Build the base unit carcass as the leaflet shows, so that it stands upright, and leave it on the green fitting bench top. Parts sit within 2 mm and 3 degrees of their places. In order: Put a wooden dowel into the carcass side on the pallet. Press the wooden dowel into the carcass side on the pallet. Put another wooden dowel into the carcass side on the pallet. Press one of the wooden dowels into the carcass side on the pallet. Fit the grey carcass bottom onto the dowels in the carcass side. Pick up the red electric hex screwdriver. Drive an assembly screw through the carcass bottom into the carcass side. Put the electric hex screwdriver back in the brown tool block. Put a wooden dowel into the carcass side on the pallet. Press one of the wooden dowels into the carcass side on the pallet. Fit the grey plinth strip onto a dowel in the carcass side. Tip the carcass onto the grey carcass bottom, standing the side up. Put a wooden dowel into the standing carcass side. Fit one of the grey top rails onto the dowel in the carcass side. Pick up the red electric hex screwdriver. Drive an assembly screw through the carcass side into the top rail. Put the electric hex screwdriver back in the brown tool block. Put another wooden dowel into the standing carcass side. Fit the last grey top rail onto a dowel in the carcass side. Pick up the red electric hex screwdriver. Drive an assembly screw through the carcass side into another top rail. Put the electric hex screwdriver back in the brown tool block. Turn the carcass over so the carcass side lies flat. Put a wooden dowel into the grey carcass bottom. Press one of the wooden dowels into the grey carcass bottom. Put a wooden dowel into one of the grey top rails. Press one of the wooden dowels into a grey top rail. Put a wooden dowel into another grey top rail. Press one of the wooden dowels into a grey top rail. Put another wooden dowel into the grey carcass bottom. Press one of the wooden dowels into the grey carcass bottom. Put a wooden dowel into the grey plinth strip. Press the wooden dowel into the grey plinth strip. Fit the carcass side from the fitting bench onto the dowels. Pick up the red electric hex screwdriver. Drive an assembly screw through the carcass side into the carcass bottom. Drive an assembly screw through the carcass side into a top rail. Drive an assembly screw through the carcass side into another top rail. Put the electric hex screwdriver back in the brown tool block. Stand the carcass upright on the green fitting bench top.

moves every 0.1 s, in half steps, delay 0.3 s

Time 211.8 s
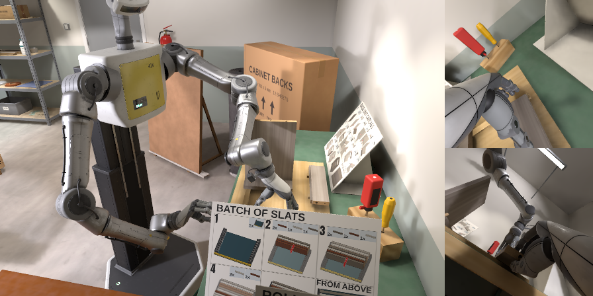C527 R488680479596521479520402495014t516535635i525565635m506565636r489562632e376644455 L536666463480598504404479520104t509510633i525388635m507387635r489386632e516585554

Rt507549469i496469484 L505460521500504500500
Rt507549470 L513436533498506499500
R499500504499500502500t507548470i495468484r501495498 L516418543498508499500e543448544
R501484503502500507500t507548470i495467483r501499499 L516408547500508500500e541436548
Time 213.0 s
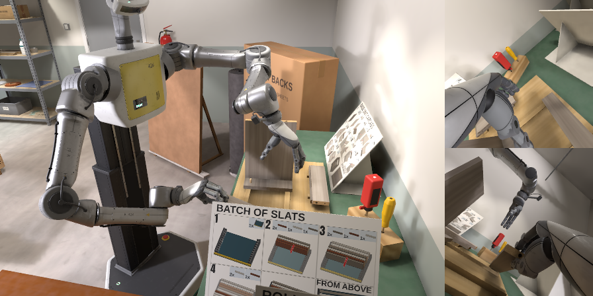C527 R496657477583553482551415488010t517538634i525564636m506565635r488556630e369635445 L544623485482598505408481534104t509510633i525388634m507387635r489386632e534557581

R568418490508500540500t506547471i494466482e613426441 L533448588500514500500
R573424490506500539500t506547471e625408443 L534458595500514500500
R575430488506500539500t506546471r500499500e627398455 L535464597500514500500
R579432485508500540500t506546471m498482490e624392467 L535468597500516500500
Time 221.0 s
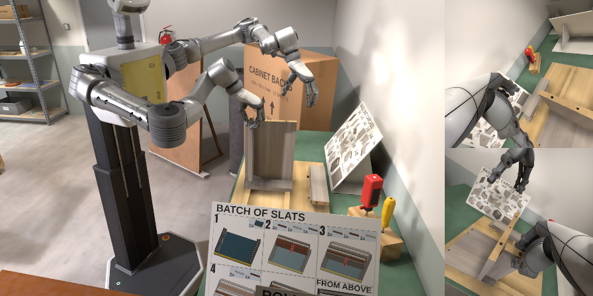C527 R523610528497599511598505479010t517539633i525564636m507565635r489557631e457576450 L569594550485598509426483565104t509510633i525388634m507387635r489386632e528540647

Rt503543476
Rt503543476r501499500
R496498499500500500500t503543476r501498499
Rt503543476r501499500
R496496500499502502500t503544476
R496496500t503544475
R496498500500500500500t503544475r500501500
R496498499t503544475r500502501
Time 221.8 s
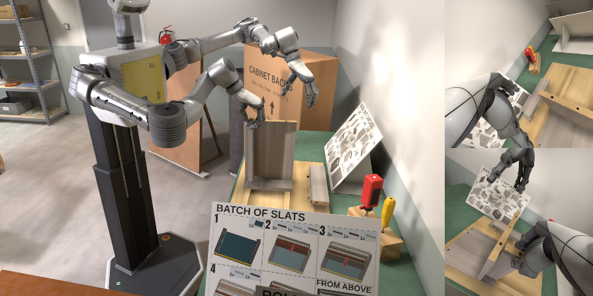C527 R522610528497599511597506479010t517539633i525564636m507565635r489557631e457576450 L569594550485598509426483565104t509510633i525388634m507387635r489386632e528540647

Rt503544475r500501500
R496498499t503544475r501500500
R496502500500498500500t503544475
R496506500t503544475
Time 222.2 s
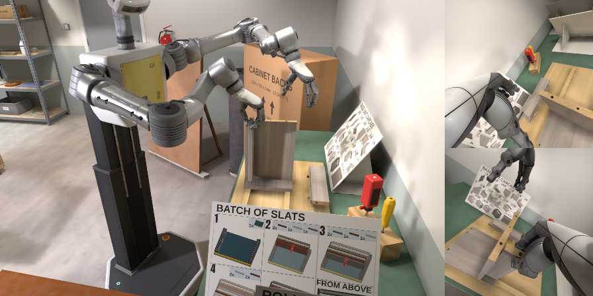C527 R522610528496599510597506478010t517539633i525564636m507565635r489557631e457576450 L569594550485598509426483565104t509510633i525388634m507387635r489386632e528540647

R496508499t503544475
R496510499t503544475
R496512499t503544475
R496510499t503544475
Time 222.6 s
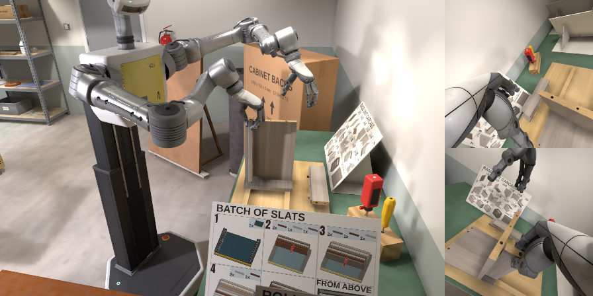C527 R522611528496599510598506479010t517539633i525564636m507565635r489557631e457577450 L569594550485598509426483565104t509510633i525388634m507387635r489386632e528540647

Rt503544475r500499500
Rt504544475
Rt504544475
Rt504544475r501501501
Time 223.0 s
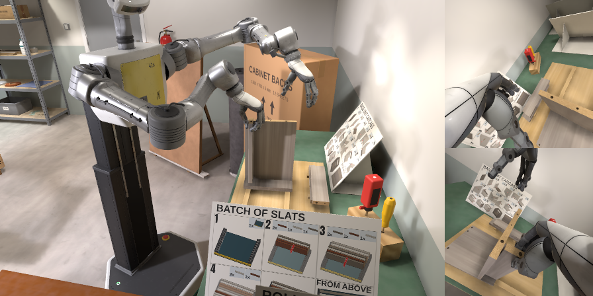C527 R522613528496599510598506479010t517539633i525564636m507565635r489557631e457578450 L569594550485598509426483565104t509510633i525388634m507387635r489386632e528540647

Rt504544475r501502501
Rt504544475
R496516500t504544475r500503501
R496526500t504544475
R496532499t504544475r500502501
R495538496t507547470i494469483m499484492r500496498
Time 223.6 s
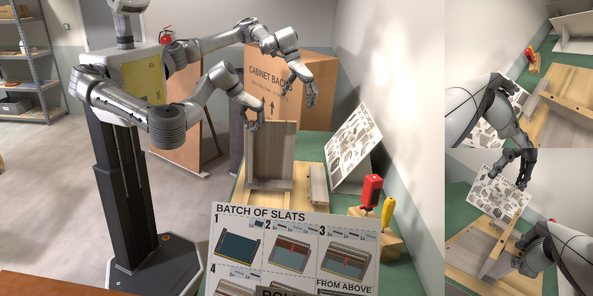C527 R522613528496599510598506479010t517539633i525564636m507565635r489557631e457578450 L569594550485598509426483565104t509510633i525388634m507387635r489386632e528540647

R495544496499500502500t507547470i494469484
R497548497t507547470m498484493
R497544497t507547471r500496498
Rt507547471
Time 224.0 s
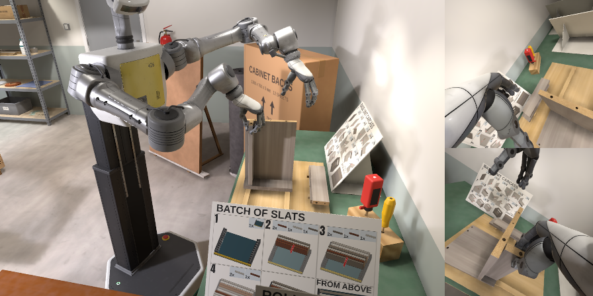C527 R522616528498599510598505479009t517539633i526564636m508565635r489556630e456581450 L568594550485599509426483565104t509510633i525388634m507387635r489386632e528540647

Rt507547471
R495538496t507547471
Rt507547471
Rt507547470
Rt506542476i494473487m500486494
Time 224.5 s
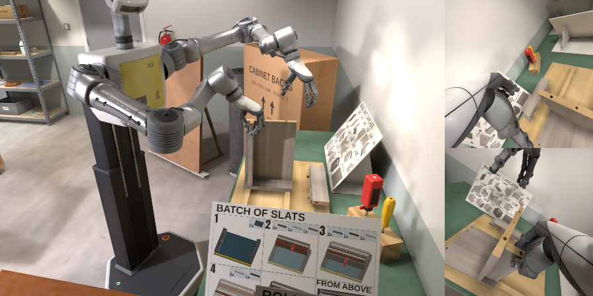C527 R523617528498599511598504479009t517539633i526563636m506565634r489554629e456582450 L568594550485599509426483565104t509510633i525388634m507387635r489386632e529540646

R494528498499500504500t502519493i497488496m500494498r500499500
R494514498499500502500t500499500i500500501m499500500r500501500
R496506499i500501500m499501500
R496498499500500500500r500502500e501492498
R494490500t500501500i500501499m500501500
Rt500500499i500502500m500502500r500503500
Rt499495499i500507499m500506500r500508501
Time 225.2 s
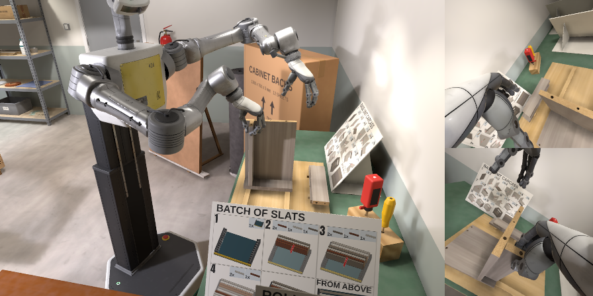C527 R523617528498599511598504479014t516536633i526565636m506566635r489554629e456581450 L569595549485598509426483565104t509510633i525388634m507387635r489386632e528540647

Rt498490500i499511499m500509500r500515501
Rm500509500
Ri499505500r500513501
R498498499t500498501r500508501 L496496499
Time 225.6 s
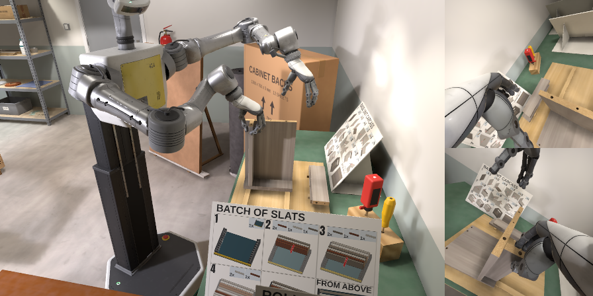C527 R522616528498599510598504479021t516533633i526569635m506570635r488560630e456580450 L569594550485598509426483565104t509510633i525388634m507387635r489386632e528540647

R496478500t499497501i499502501m500502501r500508501 L496476500
R496452500 L496452500
R491438495494496498500m500501500 L496434500
R486436486487492495500 L496424499
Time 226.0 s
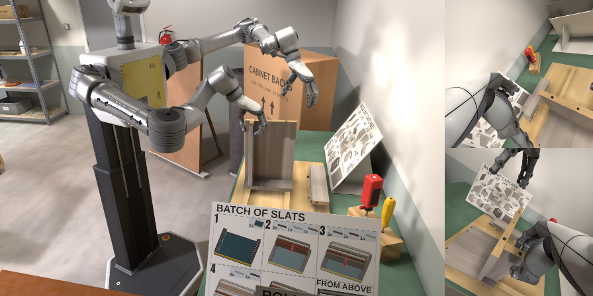C527 R523616528498599510598504479036t514525634i525577635m506578635r488575631e456579450 L569594550485598509426483565104t509510633i525388634m507387635r489386632e528539647

R482448476478488491500 L496432499
R478462468471486491500 L494452498
R480476473475488492500 L496474499
R486484482481492495500
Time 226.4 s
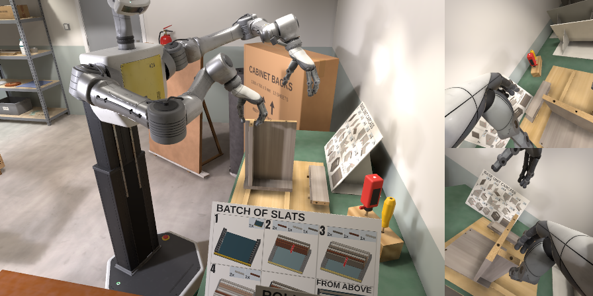C527 R521603526501600504599500483039t514523634i525579636m506579635r488579631e457570448 L569579550485599508426483565104t509510633i525388634m507387635r489386632e527534646

R491492490489494496500
R494496498496498499500
hold
hold
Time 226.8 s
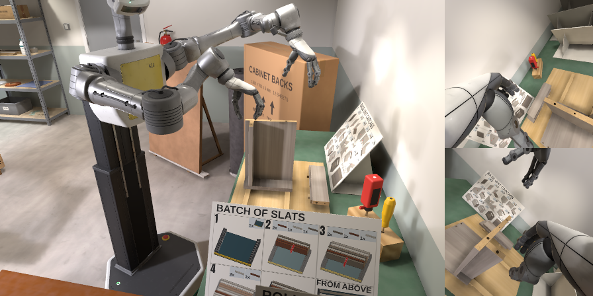C527 R518598520507599487599492492040t514523634i524579636m506579635r488579631e455564446 L569575550485598509426483565104t509510633i525388634m507387635r489386632e527533645

R496498499
B498500506
L496498499 B494500518
B489499531
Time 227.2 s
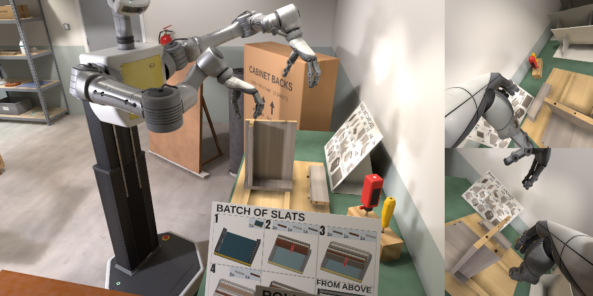C527 R518598520507599486599492492040t514523634i524579636m506579635r488579631e455564447 L569575550485598509426483565104t509510633i525388634m507387635r489386632e527533645

B484499544
B480499555
B478499564
B476498570
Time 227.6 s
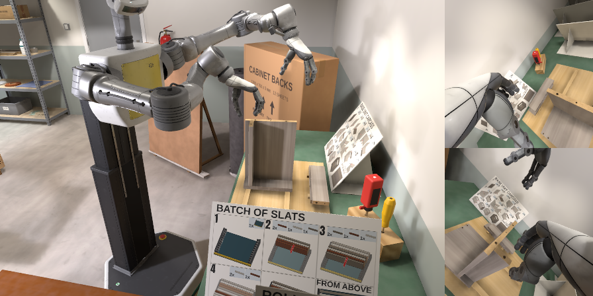C527 R519598533508599487600492501040t514523634i524579636m506579635r488579631e463564455 L566575567484598508420483558104t509510633i525388634m507387635r489386632e515533660

B475498572
B475498570
B476498567
B479499560
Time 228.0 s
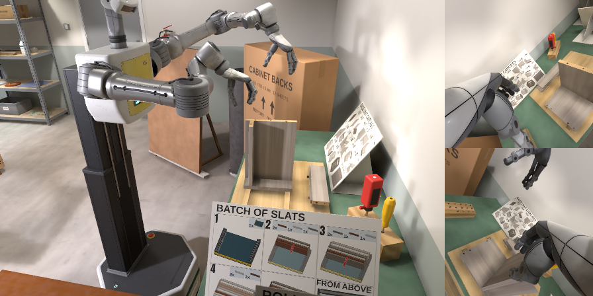C527 R514598565511599489597492522040t514523634i524579636m506579635r488579631e475564476 L554575608483598504410483540104t509510633i525388634m507387635r489386632e485533687

B483499550
B487499538
B492500524
B496500510
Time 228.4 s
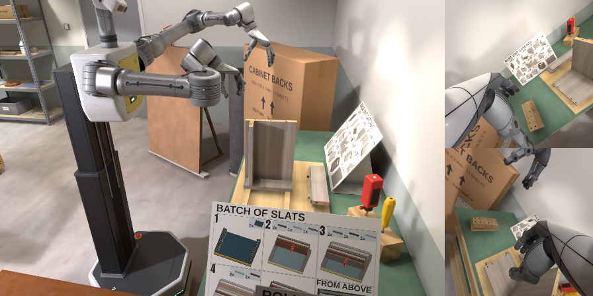C527 R504598591513599491592492539040t514523634i524579636m506579635r488579631e483564496 L535574641483599500404483523104t509510633i525388634m507387635r489386632e454533706

hold
hold
hold
hold
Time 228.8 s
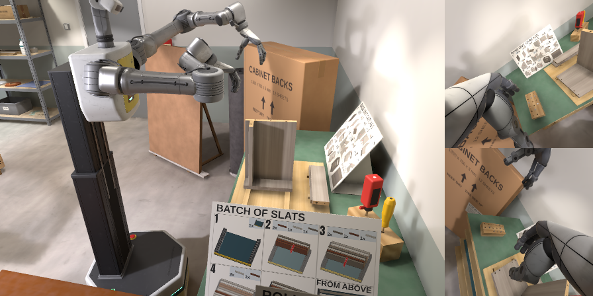C527 R502598596513599492590492543040t514523634i524579636m506579635r488579631e484564501 L531575648483598500403483519104t509510633i525388634m507387635r489386632e447533709

R494492472499498497500
R497488441496498494500
R499484414494496493500
R499482399494494493500
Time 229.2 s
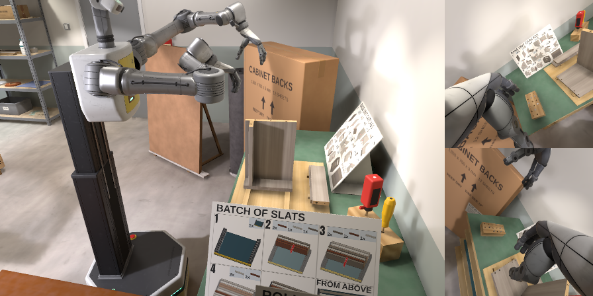C527 R502598594514599491589491544040t514523634i524579636m506579635r488579631e484564499 L531575648483598500403483519104t509510633i525388634m507387635r489386632e446533709

R496480393492494493500 L498498495
R495480402491496490500e459480407
R495486423491496490500
R497492447492496493500
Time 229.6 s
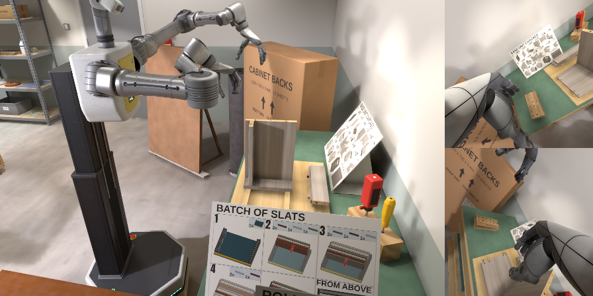C527 R502594573520597488587488548040t514523634i524579636m506579635r488579631e477562479 L531575647483598500403483519104t509510633i525388634m507387635r489386632e446533709

R498496454491496495500
R498496461492494493500e483554476
R499494465491492490500e494668515
R498500461490492487500e490738560
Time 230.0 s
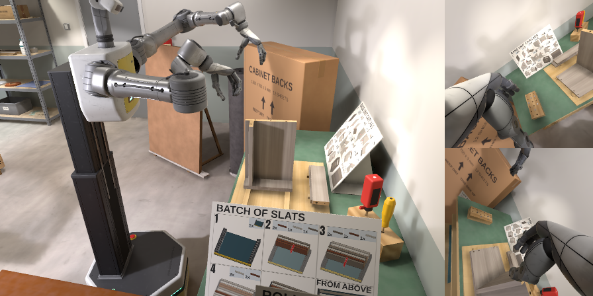C527 R502592559527595483584485551040t514523634i524579636m506579635r488579631e470559466 L531575647483598500403483519104t509510633i525388634m507387635r489386632e446533709

R498508454489494489500e471740596
R498512456487496489500e463692608
R497508473e474602567
Re491528522
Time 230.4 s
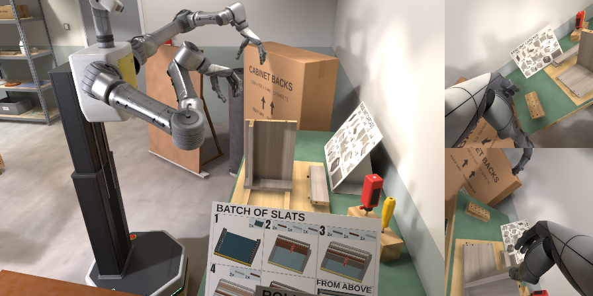C527 R503591551536591480579481558040t514523634i524579636m506579635r488579631e466602476 L531575647483598500403483519104t509510633i525388634m507387635r489386632e446533709

hold
R499500497
R499500497498500499500
R499500497
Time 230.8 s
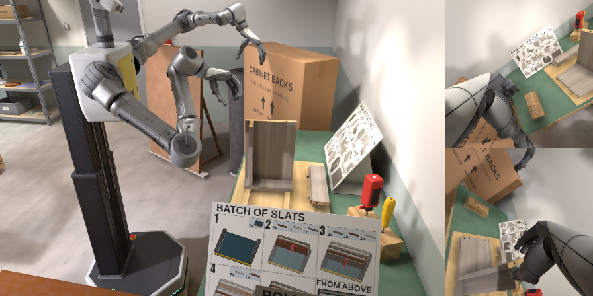C527 R503592547539589477578481559040t514523634i524579636m506579635r488579631e462615485 L531575647483598500403483519104t509510633i525388634m507387635r489386632e446533709

R507516503494496493500
R520538510487490484500
R525552512483486478500
R525556508482486476500
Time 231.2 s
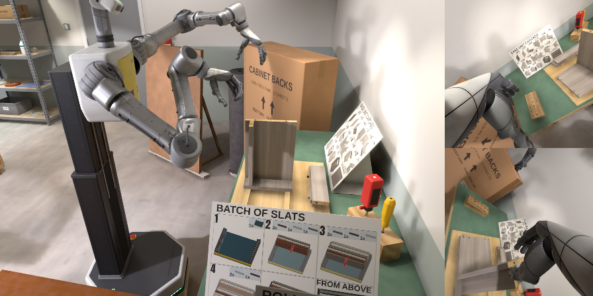C527 R504594548541587475577481561040t514523634i524579636m506579635r488579631e462615483 L531575647483598500403483519104t509510633i525388634m507387635r489386632e446533709

R520550503480484475500
R513544501480484475500
R503536497480484475500
R495528492480482475500
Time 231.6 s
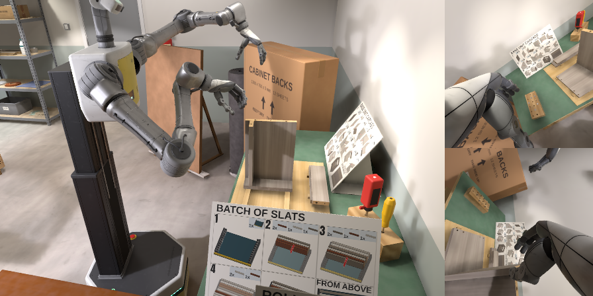C527 R511605550558575468567478571040t514523634i524579636m506579635r488579631e454619476 L531575647483598500403483519104t509510633i525388634m507387635r489386632e446533709

R492524486480482475500
R492522486480484475500
R492522486478484474500
R492522486478484474500
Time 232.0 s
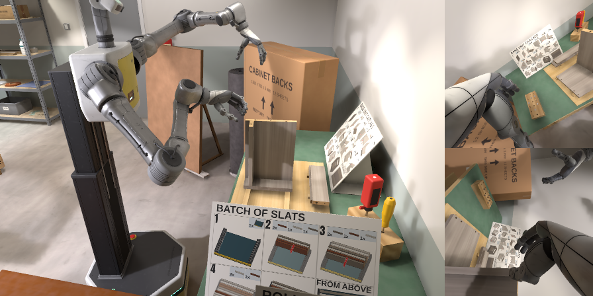C527 R512611549575556466553479582040t514523634i524579636m506579635r488579631e446622467 L531575647483598500403483519104t509510633i525388634m507387635r489386632e446533709

R492522486480484475500
R492522486480484475500
R492520486480484475500
R493520484479484477500
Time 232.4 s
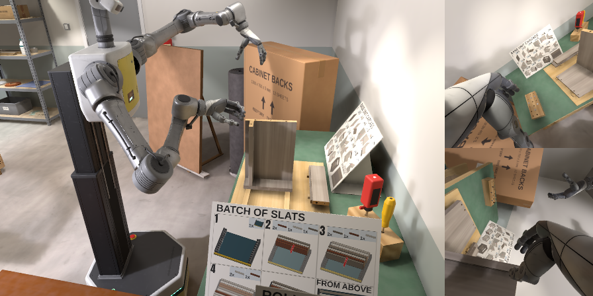C527 R511615546588535468539484591040t514523634i524579636m506579635r488579631e436622458 L531575647483598500403483519104t509510633i525388634m507387635r489386632e446533709

R493520484479484477500e466486465
R495520485480484475500e467488470
R496518488485488479500e474490477
R497512490488492487500e484492485
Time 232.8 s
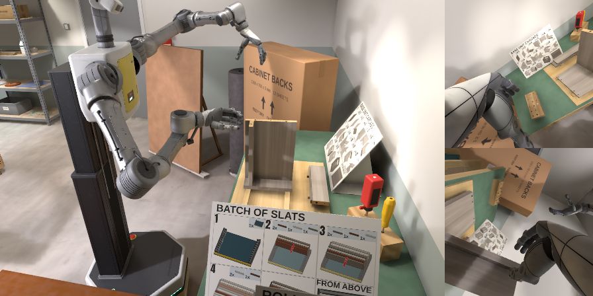C527 R510619543596513476525494597040t514523634i524579636m506579635r488579631e428620451 L531575647483598500403483519104t509510633i525388634m507387635r489386632e446533709

R498506495492494493500
hold
hold
hold
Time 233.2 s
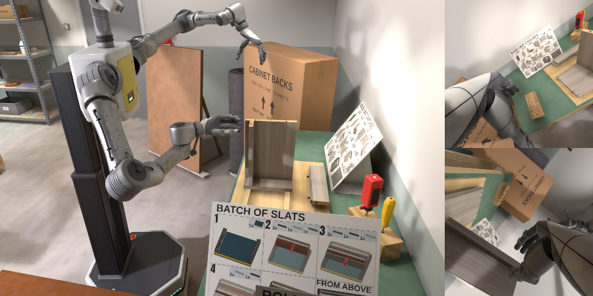C527 R510621542598499482518501598040t514523634i524579636m506579635r488579631e423618447 L531575647483598500403483519104t509510633i525388634m507387635r489386632e446533709

hold
hold
R497498501
R497498503
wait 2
R519498495
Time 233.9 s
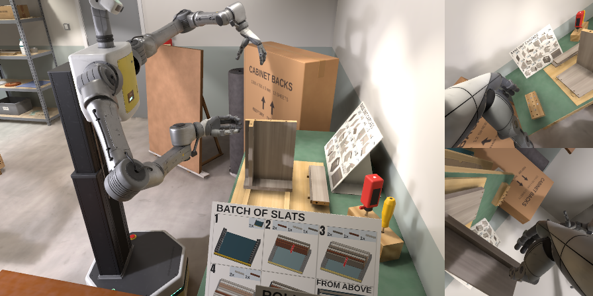C527 R510621542598499482518501598040t514523634i524579636m506579635r488579631e423619447 L531575647483598500403483519104t509510633i525388634m507387635r489386632e447533709

R538498491
R540498492
R531498493
R514498497
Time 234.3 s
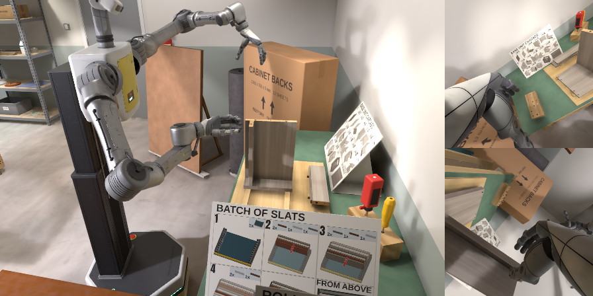C527 R513621542598499482518501598040t514523634i524579636m506579635r488579631e425618447 L530575647483598500403483519104t509510633i525388634m507387635r489386632e446533709

hold
R496498499
R498498499
Rt501503500i500497500m500499501r500498500
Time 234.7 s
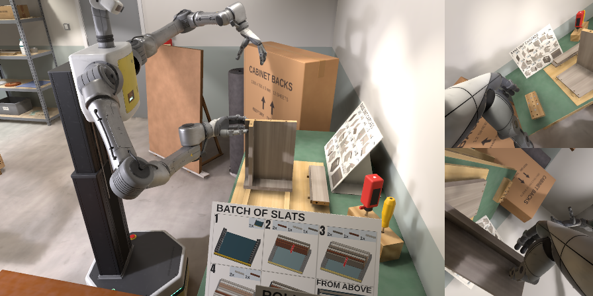C527 R519621541598499482518501598040t514523634i524579636m506579635r488579631e426618448 L531575647483598500403483519104t509510633i525388634m507387635r489386632e446533709

Rt501506500i500494500m500496501r500495500
Rt501506500i500494500m500495500r500495500
Rt501505500i500493500m500494500r500495500
Rt501505500i500494500m500494500r500495500
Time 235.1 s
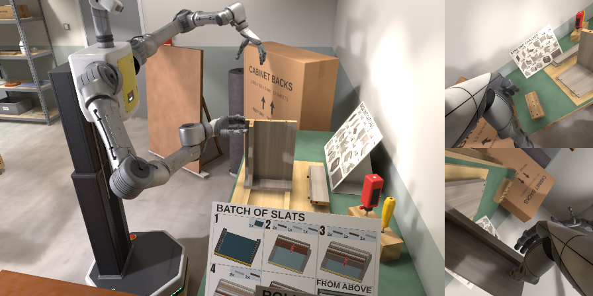C527 R519621541598499482518501598037t514525634i524577636m506579636r488578631e426617448 L531575647483598500403483519104t509510633i525388634m507387635r489386632e446533709

Ri500493500m500495500r500495500
Rt501504500i500493500m500494500r500495500
Rt501504500i500493500m500494500r500495500
Rt501505500i500498499m500494500r500495500
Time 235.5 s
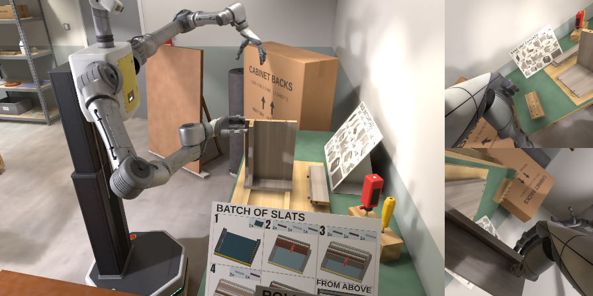C527 R518621541598499482518501598022t515531634i524569636m506571636r488571631e426617448 L531575647483598500403483519104t509510633i525388634m507387635r489386632e446533709

Rt501505500m500494500r500495500
Rt500501500i500497499m500499500r500494500
Rt502520493i498485496m500494497r500495499
Rt505539480i496474489m500488493r500493497
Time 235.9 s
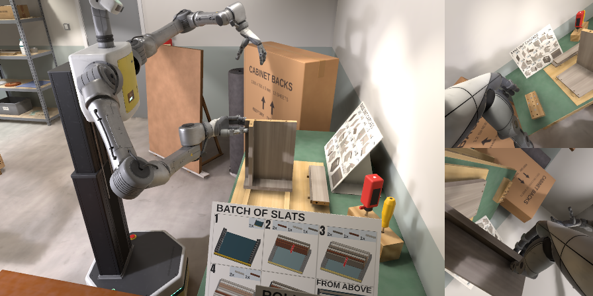C527 R518621541598499483517501598014t516535635i525565636m506565636r489565632e426617448 L531575647483598500403483519104t509510633i525388634m507387635r489386632e446533709

Rt508551468i495468483m499484491r500490496
Rt508550469r500491496
Rt508550468i493468483m499484492
Rt508550469
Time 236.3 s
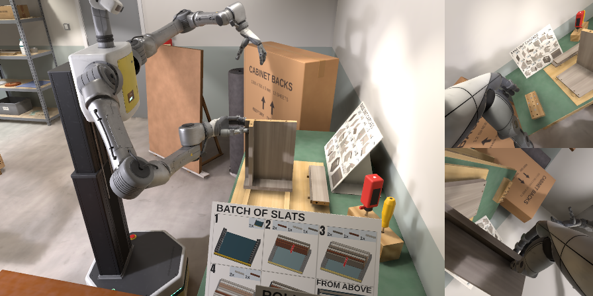C527 R519621541598499483517501598010t516537634i526562636m507563635r488563632e427617448 L531575647483598500403483519104t509510633i525388634m507387635r489386632e446533709

Rt507550469
Rt507550469
R497498497503502499500t507550469
R495496485511500498500t507550469
R492494471519500495500t507550469e463514490
R490492460526500493500t507550468
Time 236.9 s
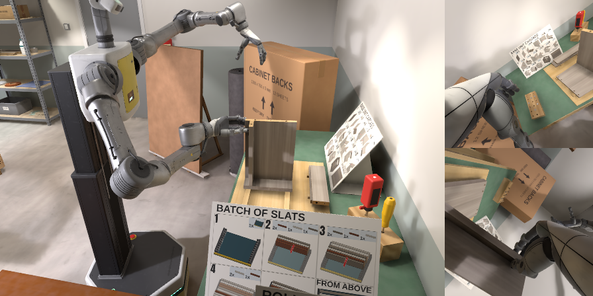C527 R518621541598499482518501598009t516537634i525563636m505563635r488563632e426618448 L531575647483598500403483519104t509510633i525388634m507387635r489386632e446533709

R488488453533500491500t507551468i494470484
R487488450535500492500t508552468m500485493
R487492450535502492500t508552468i494473486e446516494
R486496447537502493500t508552468e458500488
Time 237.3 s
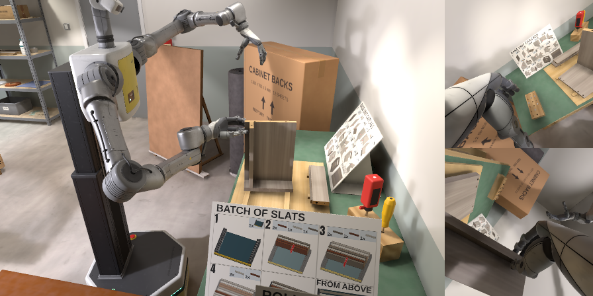C527 R517621535599499483517486598010t516535634i525560635m506563635r488564632e415621445 L531575647483598500403483519104t509510633i525388634m507387635r489386632e446533709

R484500440537500493500t508552468e466484478
R481506433537500493500t508553468i494474486e470472471
R479514427537502493500t508553468e473470475
R479520427538500495500t508552468e476474480
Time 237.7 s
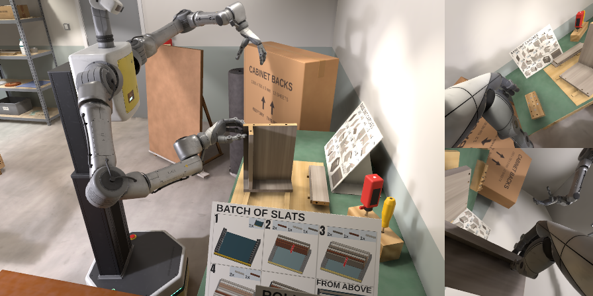C527 R515619523598499482516461591010t516535635i526559635m506563635r488566632e405620441 L531575647483598500403483519104t509510633i525388634m507387635r489386632e446533709

R480526430538500495500t508553467e475486486
R481532433538500495500t508552468i494471484m499484492r500490496e479496494
R482538435538500495500t508552468
R481544433536502495500t508551468i494470483m500483491
